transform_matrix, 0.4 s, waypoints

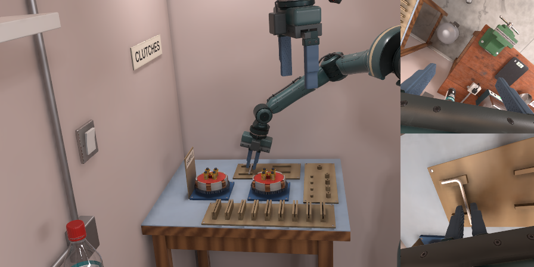R 400 -608 28, 24 -10 -97, -89 38 -26, 14. L 516 213 537, 0 0 -100, 0 100 0, 110. Base. Camera 823 1022 724, -14 -94 -31, -98 18 -9
right matrix: -0.390 -0.889 0.240 0.400 -0.921 0.377 -0.097 -0.608 -0.005 -0.258 -0.966 0.028; gripper: 0.014
left matrix: -1.000 0.000 0.002 0.516 0.000 1.000 0.000 0.213 -0.002 0.000 -1.000 0.537; gripper: 0.110
base: 0.000 0.000 0.000

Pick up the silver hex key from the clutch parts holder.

right matrix: -0.390 -0.891 0.235 0.404 -0.921 0.379 -0.091 -0.609 -0.008 -0.251 -0.968 0.017
left matrix: -1.000 -0.001 0.002 0.516 -0.001 1.000 0.000 0.213 -0.002 0.000 -1.000 0.537
